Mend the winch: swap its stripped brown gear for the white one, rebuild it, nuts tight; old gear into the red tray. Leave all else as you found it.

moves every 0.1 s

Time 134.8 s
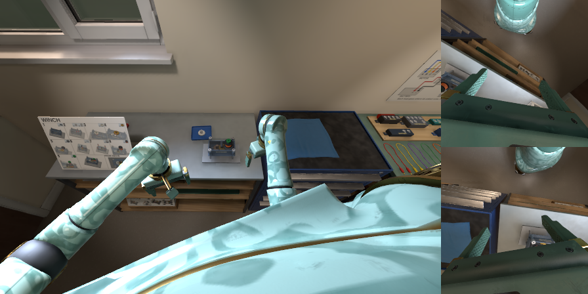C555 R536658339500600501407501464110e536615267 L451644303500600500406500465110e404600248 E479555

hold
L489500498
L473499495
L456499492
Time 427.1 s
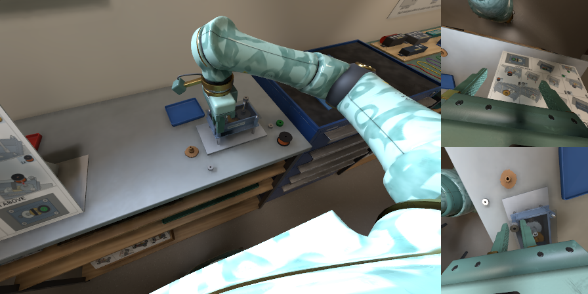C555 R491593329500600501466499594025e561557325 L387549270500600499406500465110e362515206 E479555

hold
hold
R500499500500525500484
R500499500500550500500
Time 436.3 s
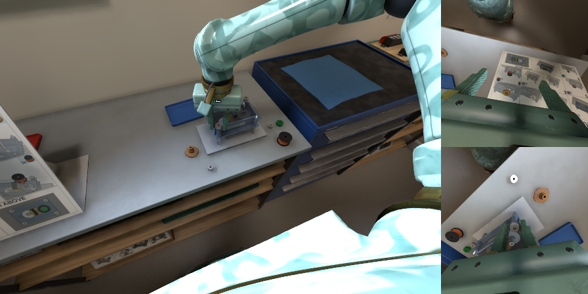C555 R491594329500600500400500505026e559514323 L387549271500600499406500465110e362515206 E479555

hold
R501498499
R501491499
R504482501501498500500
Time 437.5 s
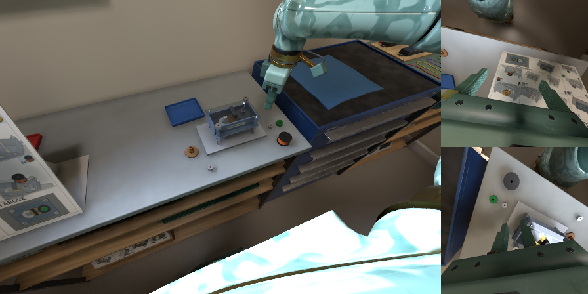C555 R532590348499600500463499407025e594527313 L387549271500600500406500465110e362516206 E479555

R528555512501445499500e512530495
R516552506501450499500
R507538502501459499500
R503523500501469500500
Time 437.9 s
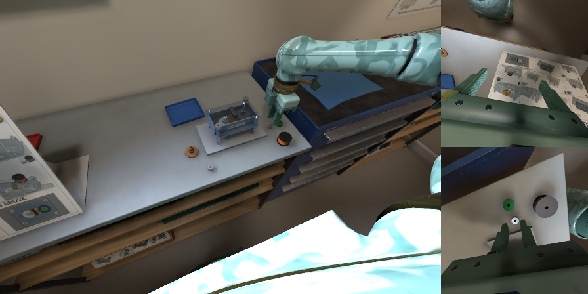C555 R538608350500600499524499403025e597538312 L387549271500600499406500465110e362516206 E479555

R500510500501482500500
hold
hold
R500500499500500500500
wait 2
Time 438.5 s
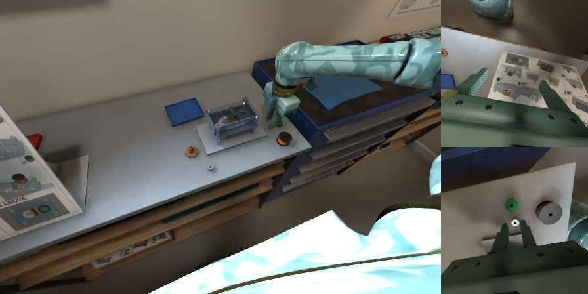C555 R538611350500600500539500408025e597540312 L387549271500600499406500465110e362516206 E479555

R501504499
R501509498
R501513499500501500500
R500513500
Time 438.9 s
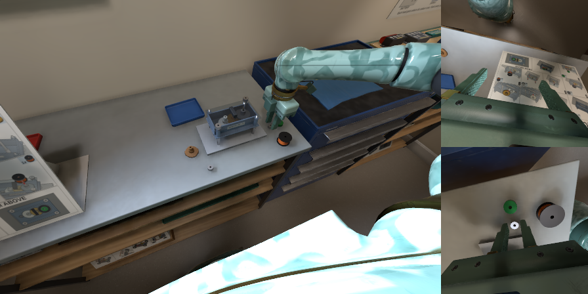C555 R538614350500600500539500408025e597541312 L387549271500600499406500465110e362516206 E479555

R500509500
hold
hold
R500499499
R500499499500500500484
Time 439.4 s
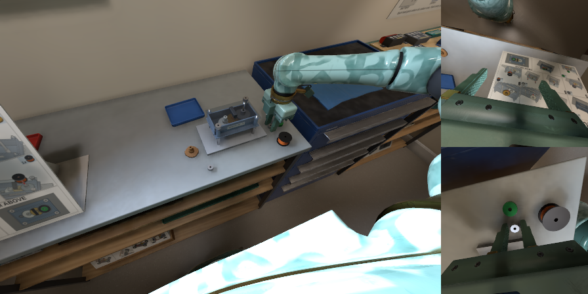C555 R538617350500600500539500408025e597542312 L387549271500600499406500465110e362516206 E479555

hold
hold
hold
R500499500
R500493500
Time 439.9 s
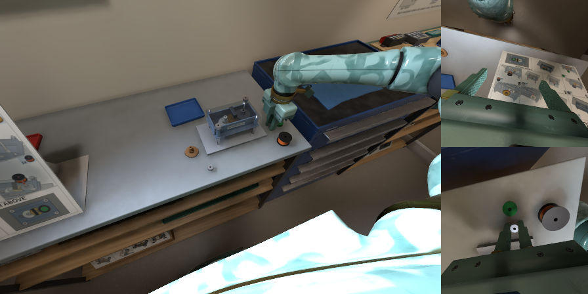C555 R538617350500600500538500408016e597542312 L387549271500600499406500465110e362516206 E479555

R500485500500496500500
R500478499500480500500
R499474498500462500500
R497471498500451500500
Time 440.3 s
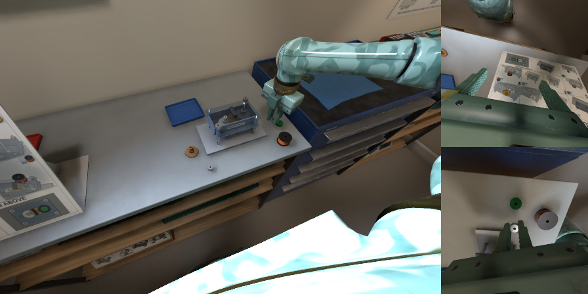C555 R538607349500600500570500429016e598540312 L387549271500600499406500465110e362516206 E479555

R494469497500446500500e500491500
R491469495500444500500e497490502
R488471493500442500500
R485474491500441500500
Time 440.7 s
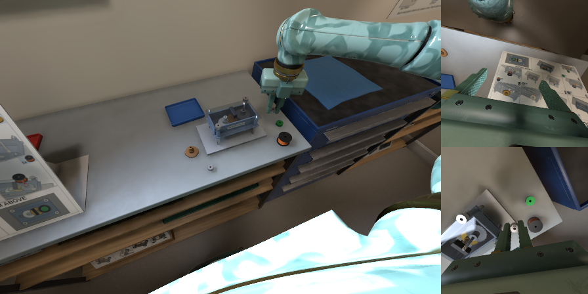C555 R534596348500600500600500494016e597536312 L387549271500600499406500465110e362516206 E479555

R481477490500441499500
R478483488500441499500
R477490487500442500500
R480498489500443500500
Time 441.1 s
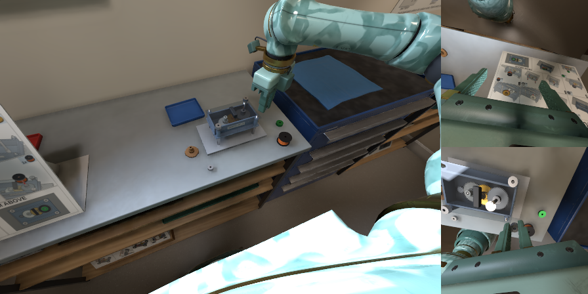C555 R524588342500600501560499580016e592537316 L387550271500600499406500465110e362516206 E479555

R484505492500445500500e489508507
R491508495500448500500
R496507497500454500500
R499504499500472501500
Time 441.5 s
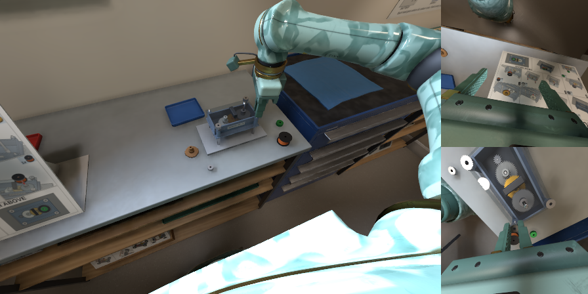C555 R521590341500600501498499600016e589541317 L387549271500600499406500465110e362516206 E479555

R500502499500490501500
hold
R500499500500500500500
hold
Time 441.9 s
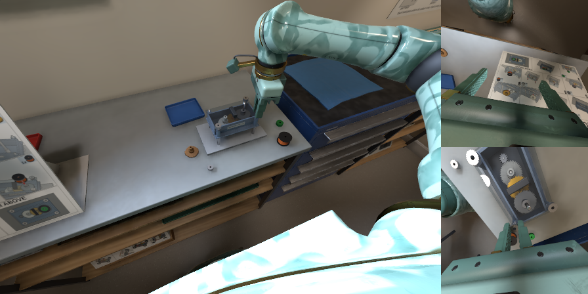C555 R521591341499600501489499599016e589542317 L387549271500600499406500465110e362516206 E479555

R500501500
R500503500500500499500
R501504500
R501505500
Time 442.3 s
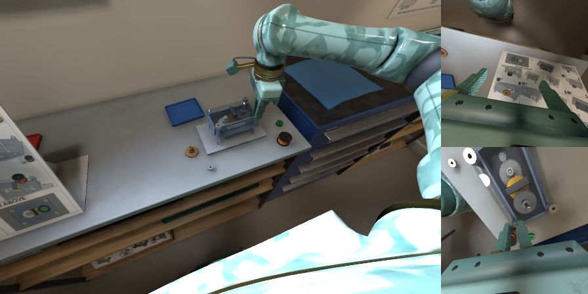C555 R521593341500600500489500599016e589542318 L387549271500600499406500465110e362516206 E479555

R500504500
hold
hold
hold
R500500500500525500500
